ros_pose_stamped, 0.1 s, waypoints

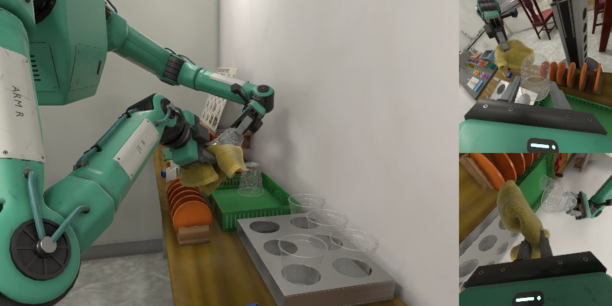R 394 1 251, 56 65 -51, -6 65 76, 16. L 469 211 248, -55 -70 -46, -39 70 -60, 60. Base. Camera 347 -817 452, 11 97 -23, 99 -11 0
right_pose: {position: {x: 0.3935, y: 0.0009, z: 0.2506}, orientation: {x: 0.099, y: 0.863, z: 0.409, w: 0.280}}
right_gripper: {position: 0.0158}
left_pose: {position: {x: 0.4694, y: 0.2109, z: 0.2481}, orientation: {x: 0.071, y: -0.850, z: 0.383, w: 0.355}}
left_gripper: {position: 0.0597}
base: {forward: 0.0000, left: 0.0000, turn_left: 0.000}

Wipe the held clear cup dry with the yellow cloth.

right_pose: {position: {x: 0.3879, y: 0.0194, z: 0.2664}, orientation: {x: 0.130, y: 0.805, z: 0.513, w: 0.269}}
right_gripper: {position: 0.0086}
left_pose: {position: {x: 0.4718, y: 0.1937, z: 0.2523}, orientation: {x: 0.081, y: -0.782, z: 0.453, w: 0.419}}
left_gripper: {position: 0.0579}
base: {forward: 0.0003, left: 0.0001, turn_left: 0.000}
